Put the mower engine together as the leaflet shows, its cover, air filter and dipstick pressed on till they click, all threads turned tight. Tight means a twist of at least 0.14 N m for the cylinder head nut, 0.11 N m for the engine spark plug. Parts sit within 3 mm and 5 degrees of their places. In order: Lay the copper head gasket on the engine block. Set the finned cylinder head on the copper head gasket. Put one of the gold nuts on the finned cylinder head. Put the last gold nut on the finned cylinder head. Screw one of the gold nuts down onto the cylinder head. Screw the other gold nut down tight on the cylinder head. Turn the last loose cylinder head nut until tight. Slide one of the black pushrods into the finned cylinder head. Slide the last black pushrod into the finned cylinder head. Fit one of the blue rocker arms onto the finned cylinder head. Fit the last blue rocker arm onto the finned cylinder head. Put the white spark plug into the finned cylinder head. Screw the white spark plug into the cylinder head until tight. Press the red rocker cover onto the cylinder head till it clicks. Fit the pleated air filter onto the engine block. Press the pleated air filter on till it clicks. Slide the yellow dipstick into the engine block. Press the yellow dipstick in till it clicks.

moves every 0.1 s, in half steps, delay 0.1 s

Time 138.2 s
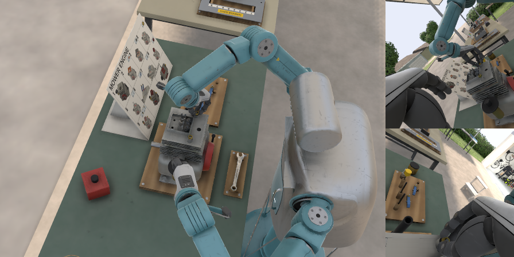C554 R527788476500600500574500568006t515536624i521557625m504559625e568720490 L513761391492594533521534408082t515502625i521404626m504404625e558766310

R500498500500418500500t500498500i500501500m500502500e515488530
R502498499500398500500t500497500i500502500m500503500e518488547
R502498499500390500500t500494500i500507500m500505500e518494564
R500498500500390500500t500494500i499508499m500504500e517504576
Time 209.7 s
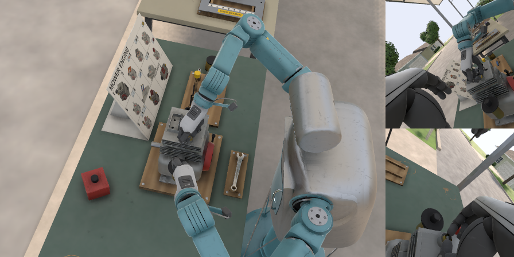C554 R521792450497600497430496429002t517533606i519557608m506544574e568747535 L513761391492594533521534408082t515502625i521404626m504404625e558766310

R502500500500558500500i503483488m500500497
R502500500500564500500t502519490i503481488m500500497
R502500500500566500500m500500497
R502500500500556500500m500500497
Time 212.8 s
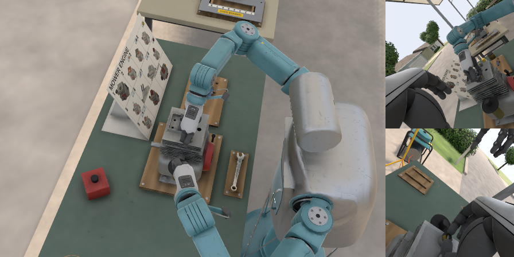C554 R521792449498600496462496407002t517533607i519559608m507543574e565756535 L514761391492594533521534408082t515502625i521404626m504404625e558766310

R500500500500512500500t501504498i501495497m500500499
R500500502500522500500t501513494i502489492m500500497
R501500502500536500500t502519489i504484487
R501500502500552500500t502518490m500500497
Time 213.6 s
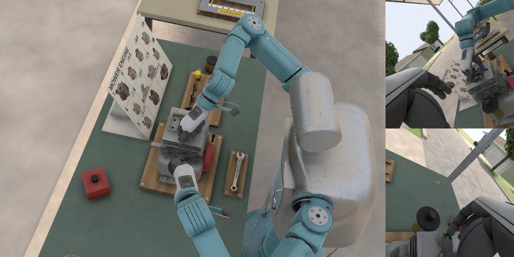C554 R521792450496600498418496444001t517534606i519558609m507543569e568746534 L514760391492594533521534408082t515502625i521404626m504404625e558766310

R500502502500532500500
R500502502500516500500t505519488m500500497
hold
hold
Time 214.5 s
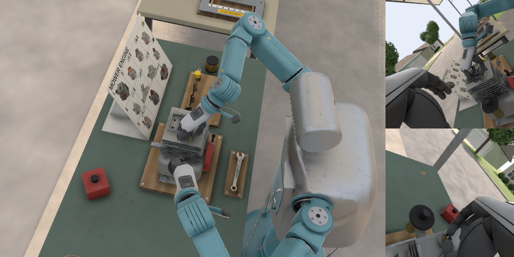C554 R521792450496600499410496457002t515533607i518558609m507544565e567743531 L513761391492594533521534408082t515502625i521404626m504404625e558766310

R500498500500450498500t500497500i500503500
R498500500498454500500t500495500i500505499
R498504500498466501500t501497500i499506499m500500504e500516510
R498502500500482502500i499504499m500500506
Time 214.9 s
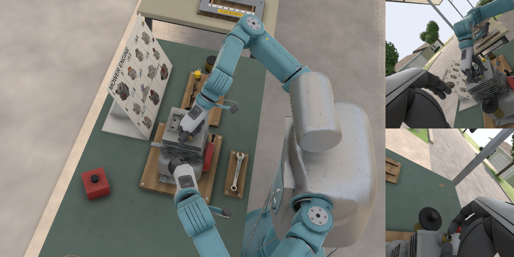C554 R521792450497600497427496432009t515529607i518562609m507543565e568748535 L513761391492594533521534408082t515502625i521404626m504404625e558766310

R500500500500494500500t502501500m500500506
Rm500500505
Ri500499500
Rt501503500i501497500
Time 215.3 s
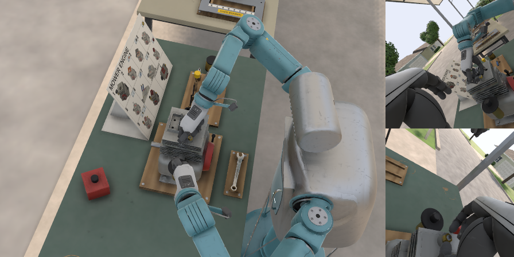C554 R521792450497600497431496428010t517529607i517565608m507543573e568748536 L514760391492594533521534408082t515502625i521404626m504404625e558766310

Rt501505500i501495500
Rt500504500i500495500
Ri500495500
Rt500497500i501495500
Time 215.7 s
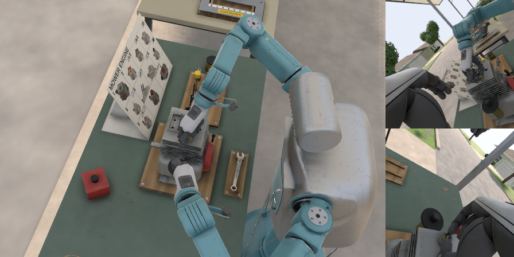C554 R521792450497600497431496428003t518533607i518560608m507543574e568748536 L514761391492594533521534408082t515502625i521404626m504404625e558766310

R500500498500504500500i501495500
R500500500500510500500t500502498i500497498
R502500500500518500500t501511495i502491494m500500498
R502502500500528500500t502518491i503485489m500500497
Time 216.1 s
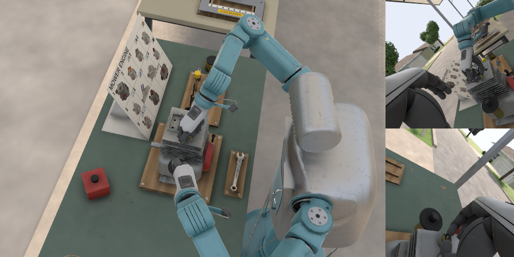C554 R521792450497600497427496432002t518533606i518557608m507543574e568748535 L513761391492594533521534408082t515502625i521404626m504404625e558766310

R502502500500542500500t502518490i503483487m500500497
R502502500500552500500t502519490i503481487m500500497
R502502500500548500500m500500497
R500502500500534500500t505519489m500500497e495478478
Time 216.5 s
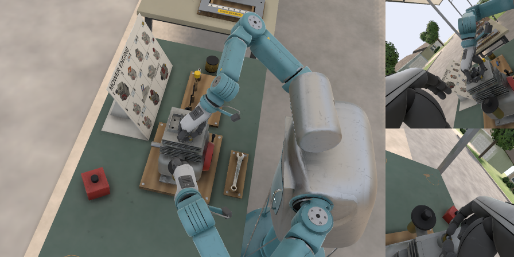C554 R521792450496600498410495457002t515534606i519558609m507543570e568744532 L514761391492594533521534408082t515502625i521404626m504404625e558766310

R500502502500518500500i504480486m500500497
hold
Rm500500497
hold
Rt504515491i503485490
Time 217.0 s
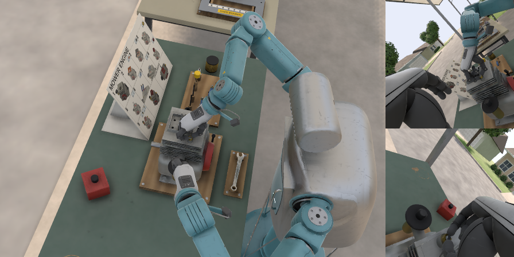C554 R521792450496600499405495468002t515534607i518558609m507543565e567741530 L514761391492594533521534408082t515502625i521404626m504404625e558766310

Rt501505497i501494497m500500501
Rt500499500i500501500m500500502
hold
Rt500497500i499502500
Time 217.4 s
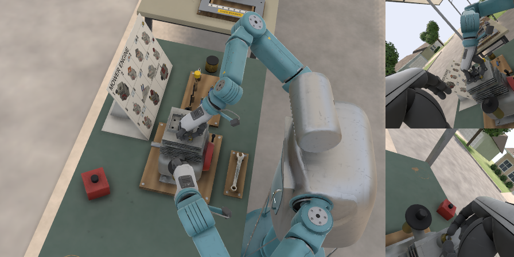C554 R521792450496600499405495468002t515533606i518558609m507543566e567741529 L514761391492594533521534408082t515502625i521404626m504404625e558766310

Rt500497500i499503500
Rt500494501i499507500m500500501
Rt501497500i499506499m500500504
Rt502500500i500503499m500500506
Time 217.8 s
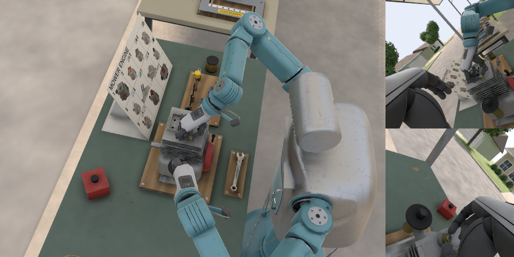C554 R521792450496600499405496468010t515528607i518563609m507543567e567741529 L514761391492594533521534408082t515502625i521404626m504404625e558766310

Rm500500505
Rm499500504
R500490500t501500500
R500480500
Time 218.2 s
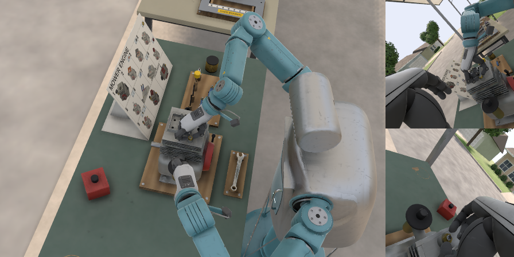C554 R521792450496600499405496468010t517529607i518565608m506543573e567741529 L514761391492594533521534408082t515502625i521404626m504404625e558766310

R500474500
R500476500
R500484500
hold
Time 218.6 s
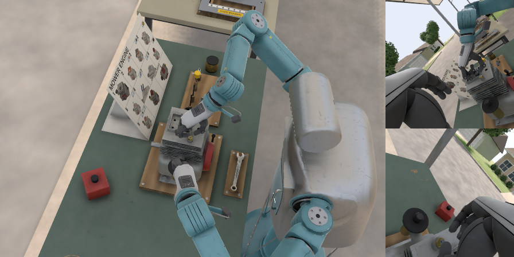C554 R521787450496600499405495468010t517529607i518565608m506543574e568739529 L514761391492594533521534408082t515502625i521404626m504404625e558766310

hold
hold
R503500507500512500500
R505498515500526500500
R507498524500538500500e509476490
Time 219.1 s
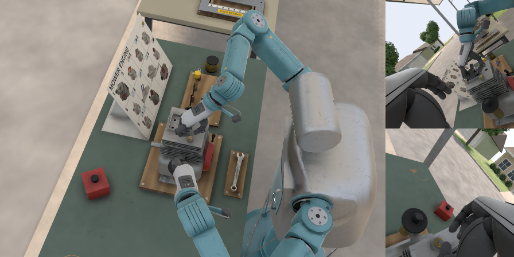C554 R521787451496600499404496471010t517529607i518565608m506543574e568738529 L513761391492594533521534408082t515502625i521404626m504404625e558766310

R507496532500548500500
R508496537500554500500
R509498539500558500500
R511500542500562500500
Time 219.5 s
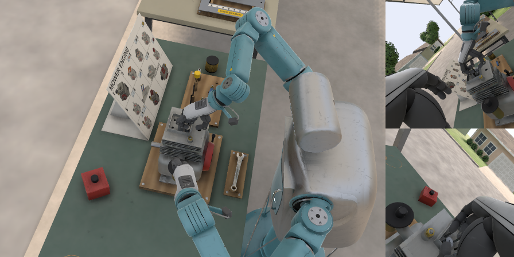C554 R523786457496600500400496505010t517529607i518565608m506543574e570733527 L514761391492594533521534408082t515502625i521404626m504404625e558766310

R511502542502562499500e502476476
R509502541502560499500e500478473
R509504539500560500500e498484475
R508506537500556500500
